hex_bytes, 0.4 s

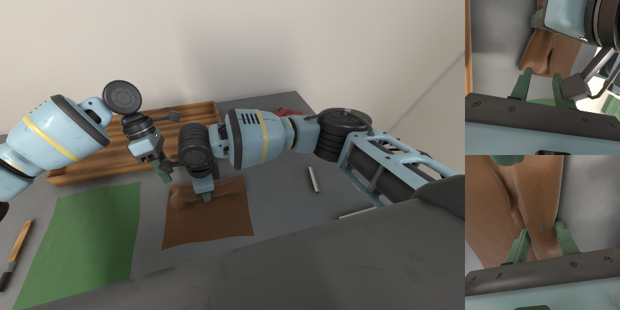R -81 485 247, -1 100 0, -25 0 97, 44. L -177 405 256, 30 88 -36, 21 -43 -88, 36. Base. Head -14 52. Camera 499, 0 78 62, 100 0 0

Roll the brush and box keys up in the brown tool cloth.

800800800800800800A7E800800800800800800AC3800800800800800
